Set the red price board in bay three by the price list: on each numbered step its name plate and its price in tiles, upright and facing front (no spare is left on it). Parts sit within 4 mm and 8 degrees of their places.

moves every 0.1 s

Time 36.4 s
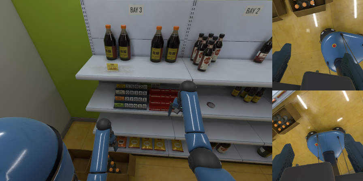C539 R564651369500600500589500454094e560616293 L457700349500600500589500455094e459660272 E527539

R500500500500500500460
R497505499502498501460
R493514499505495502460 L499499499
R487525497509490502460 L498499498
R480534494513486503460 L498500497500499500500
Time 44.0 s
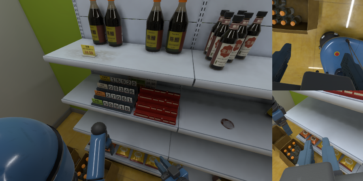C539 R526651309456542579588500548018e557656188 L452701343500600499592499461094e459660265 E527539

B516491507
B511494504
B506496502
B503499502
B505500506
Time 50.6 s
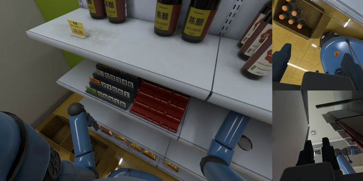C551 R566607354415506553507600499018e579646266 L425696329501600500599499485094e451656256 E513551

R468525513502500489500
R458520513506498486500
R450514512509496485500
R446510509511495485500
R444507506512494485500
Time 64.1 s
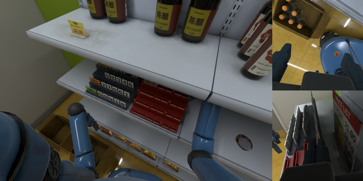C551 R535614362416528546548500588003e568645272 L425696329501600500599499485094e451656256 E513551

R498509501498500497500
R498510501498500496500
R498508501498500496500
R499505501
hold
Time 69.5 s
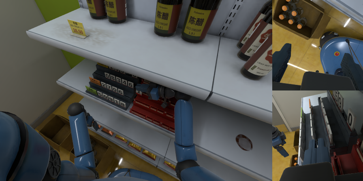C551 R505622355417535544547500588003e555649265 L425696329501600500599499485094e451656256 E513551

R549486493
R550486495501500501500
R550487497500499501500
R548488499500499501500
R544489502
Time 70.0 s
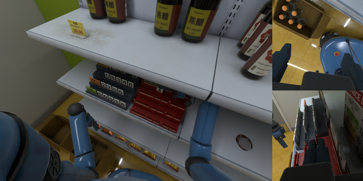C551 R532615353416533544547500588003e565648267 L425696329501600500599499485094e451656256 E513551

R539491506
R530493510500499501500
R521496512
R511499508
hold
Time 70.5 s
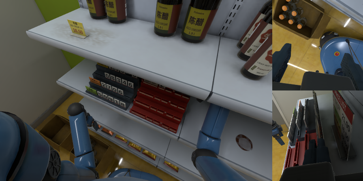C551 R544613357416532543546501589003e572644273 L425696329501600500599499485094e451656255 E513551

hold
hold
hold
hold
hold
R499501499
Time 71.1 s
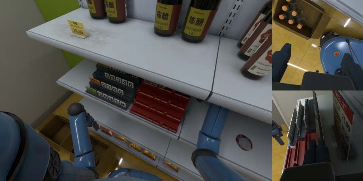C551 R544613357416532543546500589003e572644273 L425696329501600500599499485094e451656256 E513551

hold
hold
R500499500
R500500500
R500505501500500498500
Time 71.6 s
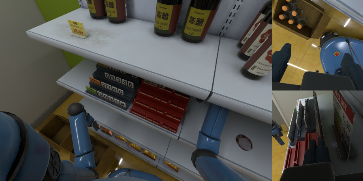C551 R544614357416532543546500589003e572644273 L425696329501600500599499485094e451656256 E513551

R499510501499500497500
R498511501498500496500
R498510500498500496500
R499506500
hold
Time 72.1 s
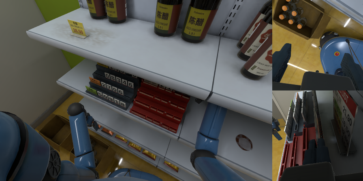C551 R543618358418538542546500589003e571645273 L425696329501600500599499485094e451656256 E513551

hold
R501501500499500500515
hold
hold
hold
R500499500
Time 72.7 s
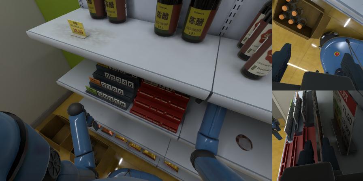C551 R543618357418538542546500589018e571645273 L425696329501600500599499485094e451656256 E513551

hold
R495497502501500501500
R488492505503500504500
R479489508504501507500
R470490510504501508500
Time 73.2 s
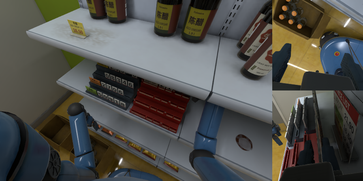C551 R538616360416532544546500589018e569645273 L425696329501600500599499485094e451656256 E513551

R463493513504500508500
R458495517504500507500
R456497520503501505500
R454498523
R453499525500501500500
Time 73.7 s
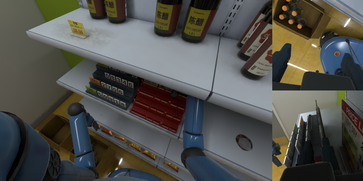C551 R515613370413521545546500589018e561644276 L425696329501600500599499485094e451656256 E513551

R453501525499501498500
R454503525498501496500
R455504526498501495500
R458505525498501495500
R461506523497501495500
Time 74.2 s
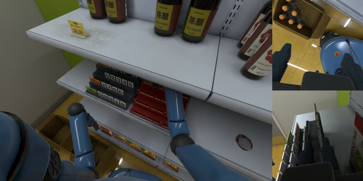C551 R490615383415528545547500588018e549636287 L425696329501600500599499485094e451656256 E513551

R468506519497501495500
R475506516498501496500
R484504511
R494502505500500499500
hold
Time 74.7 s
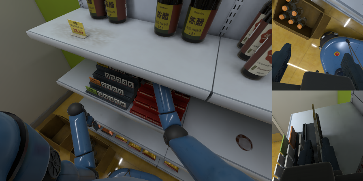C551 R478618391417534545548500588018e543630293 L425696329501600500599499485094e451656256 E513551

hold
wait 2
R500499500500500500481
hold
hold
R500500499
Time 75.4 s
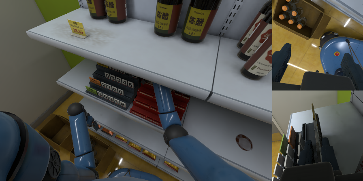C551 R478618391417534545548500588010e543630293 L425696329501600500599499485094e451656256 E513551

hold
hold
R500499500
R500492500
R501485499
